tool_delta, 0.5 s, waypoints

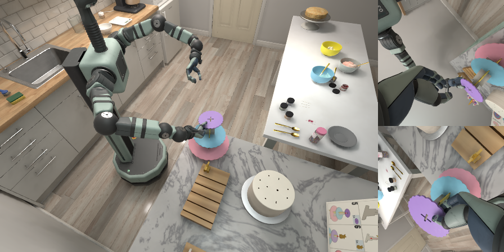R 62 765 608, 57 1 82, 20 97 -14, 0, tips 12 31 104, 18 43 105, 3 43 104, -11 40 103. L 23 667 846, 48 38 -79, 88 -19 44, 19, tips 13 -23 105, 18 -55 105, 4 -55 105, -11 -56 102. Base. Camera 1024, -3 79 62, 100 3 0

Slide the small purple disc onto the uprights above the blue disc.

R498510500505504498501t500517493i499489495m500498499r501497498 L500500500501500500501t500500500i500500500m500500500r500499500 B500500500
